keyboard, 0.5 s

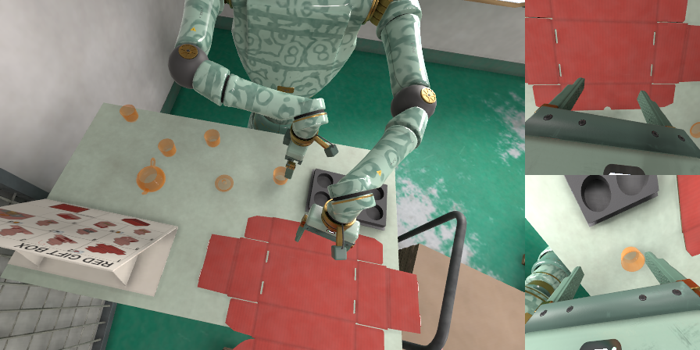R 124 676 380, 0 100 1, -39 1 -92, 110. L 165 658 122, -11 96 -27, -92 1 39, 95. Base. Camera 771, 3 90 43, 100 -4 0

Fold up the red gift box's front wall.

B 51 -27 3.9
